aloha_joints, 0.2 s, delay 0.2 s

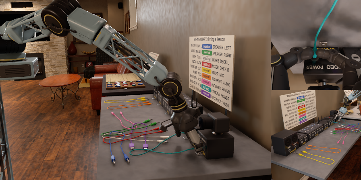R joints 61 77 36 64 -34 31 -109, 774 -589 43, 38 -2 -92, 17 98 5, 4, tips 0 -17 159, 30 126 155, 0 11 161, -30 126 155. Torso joints 643. Camera 284 -1398 469, 29 94 -20, 95 -30 -3
[1.073, 1.351, 0.628, 1.111, -0.600, 0.547, -1.894, 0.03, 0.000, -0.017, 0.159, 0.030, 0.126, 0.155, 0.000, 0.011, 0.161, -0.030, 0.126, 0.155, 0.643]

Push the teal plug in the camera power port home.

[1.122, 1.366, 0.672, 1.137, -0.597, 0.536, -1.963, 0.08, 0.000, -0.020, 0.159, 0.030, 0.126, 0.155, 0.000, 0.016, 0.161, -0.030, 0.126, 0.156, 0.643]
